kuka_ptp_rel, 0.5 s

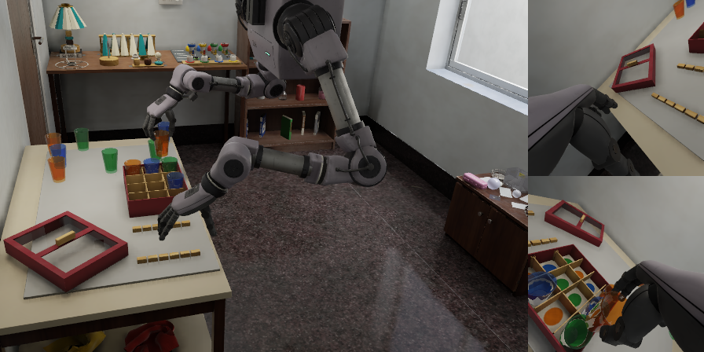R joints -27 22 132 20 -65 -1, 335 -303 190, 0 -1 -100, 96 27 0, 48, tips 15 14 124, 23 76 125, 5 77 125, -12 42 56, -28 39 51. L joints -26 28 130 24 -63 2, 349 320 193, 0 0 -100, -96 28 0, 96, tips 15 12 123, 26 -105 124, 5 -106 125, -16 -106 122, -40 -102 103. Torso joints 603. Base. Camera 524 1327 862, -30 -84 -45, -95 31 6

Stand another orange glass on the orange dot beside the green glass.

R: PTP_REL {A1 -0.46, A2 -19.46, A3 -1.61, A4 -6.05, A5 -2.66, A6 -19.27}
R: GRIP(33.0)
R: SET_thumb({thumb_x -1.2, thumb_y 0.7, thumb_z 0.0})
R: SET_little({little_x -0.2, little_y 0.9, little_z -0.9})
L: PTP_REL {A1 0.09, A2 -0.24, A3 -0.01, A4 -0.06, A5 -0.12, A6 -0.15}
